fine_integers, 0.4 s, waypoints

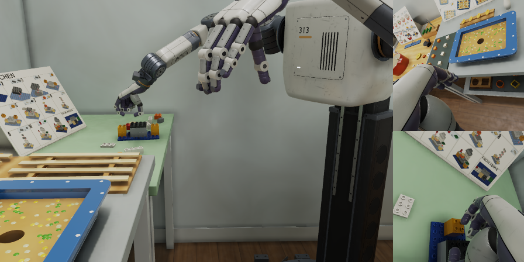R 398 -625 849, -1 0 -100, 58 -81 0, 24, tips 16 20 107, 16 75 108, 6 44 74, -10 40 66, -21 39 59. L 592 199 1086, 0 0 -100, -100 0 0, 96, tips 15 12 123, 21 -106 124, 4 -106 125, -13 -107 122, -28 -104 102. Base. Camera 941 592 1150, -55 -79 -26, -82 58 -1
39833,-62472,84855,-29884,-9621,106,2441,1619,1968,10663,1626,7462,10781,625,4354,7403,-991,4009,6552,-2150,3905,5905,59240,19889,108574,22204,-22209,-11,9600,1501,1197,12309,2112,-10565,12424,396,-10618,12530,-1256,-10691,12154,-2814,-10437,10222,0,0,0

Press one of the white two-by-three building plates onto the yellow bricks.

44590,-60932,83855,-31361,-1654,133,2512,1616,1907,10674,1648,7470,10802,625,4357,7417,-993,4010,6613,-2117,3913,5977,59256,19908,108592,22200,-22207,-2,9600,1501,1197,12309,2112,-10565,12424,396,-10618,12530,-1256,-10691,12154,-2814,-10437,10222,1,-1,-1
